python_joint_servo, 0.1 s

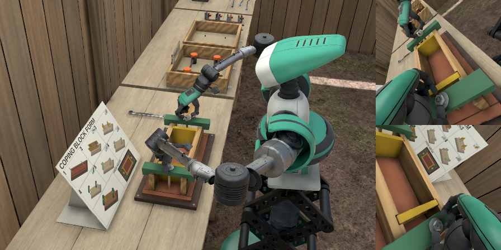R joints 123 72 -117 130 76 -51 31, 438 -169 134, 0 -2 -100, 84 54 -1, 15, tips 17 25 107, 17 69 108, 6 43 73, -10 41 64, -22 40 57. L joints 114 65 -110 108 125 -61 -55, 442 176 132, -1 2 -100, -4 100 2, 15, tips 17 -26 107, 17 -69 107, 7 -44 73, -10 -41 63, -21 -39 57. Torso joints 249. Base. Camera 156 1352 1148, 15 -81 -56, -98 -20 3
right.servo_j([2.141, 1.257, -2.040, 2.277, 1.327, -0.886, 0.535])
right.gripper.move(0.015)
right.move_thumb(0.017, 0.025, 0.107)
right.move_index(0.017, 0.069, 0.108)
right.move_middle(0.006, 0.043, 0.073)
right.move_ring(-0.010, 0.041, 0.064)
right.move_little(-0.022, 0.040, 0.057)
left.servo_j([1.987, 1.126, -1.916, 1.879, 2.184, -1.060, -0.965])
left.gripper.move(0.015)
left.move_thumb(0.017, -0.026, 0.107)
left.move_index(0.017, -0.069, 0.107)
left.move_middle(0.007, -0.044, 0.073)
left.move_ring(-0.010, -0.041, 0.063)
left.move_little(-0.021, -0.039, 0.057)
torso.move(0.249)
base.move(0.000, 0.000, 0.000)

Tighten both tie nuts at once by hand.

right.servo_j([2.090, 1.249, -2.008, 2.142, 1.715, -0.823, -0.121])
right.move_thumb(0.018, 0.025, 0.106)
right.move_index(0.018, 0.069, 0.107)
right.move_middle(0.006, 0.043, 0.074)
right.move_ring(-0.010, 0.041, 0.066)
right.move_little(-0.021, 0.040, 0.058)
left.servo_j([2.071, 1.223, -2.002, 2.046, 1.926, -0.868, -0.471])
left.move_index(0.017, -0.068, 0.107)
left.move_ring(-0.010, -0.041, 0.065)
left.move_little(-0.021, -0.038, 0.058)
torso.move(0.251)
